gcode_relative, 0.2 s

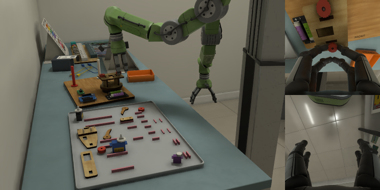R 71 -458 601, 0 0 -100, 99 13 0, 126, tips 18 -74 147, 18 74 147, -18 74 147, -18 -74 147. L 517 -48 924, -9 -3 -100, 25 -97 0, 19, tips 19 17 146, 18 -17 146, -18 -6 142, -18 6 142. Base. Camera 314 1284 1314, 8 -93 -36, -100 -7 -3

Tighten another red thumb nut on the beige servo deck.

T2 G91 G1 X0.0 Y6.7 Z-0.9 A0.0 B0.0 C-24.8 S3.8
